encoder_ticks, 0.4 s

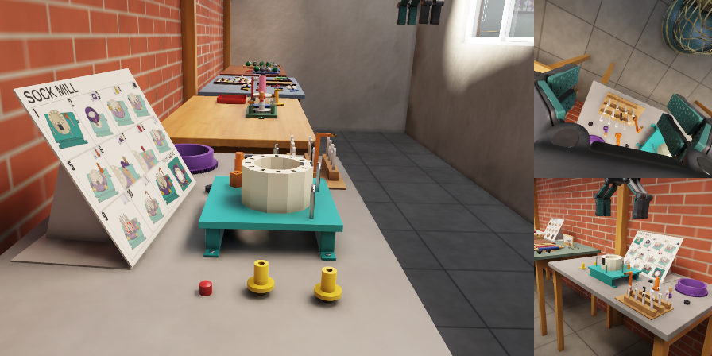R joints 154 -11 -68 114 30 -69 -77, 424 -597 382, 1 0 -100, 0 100 0, 112. Torso joints 545. Base. Camera 1013 584 346, -16 -94 -30, -99 16 3
3804,1918,1273,3344,2392,1261,1170,112,545,0,0,2048

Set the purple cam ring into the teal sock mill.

3803,1919,1273,3343,2392,1260,1170,112,545,80,-3,1999
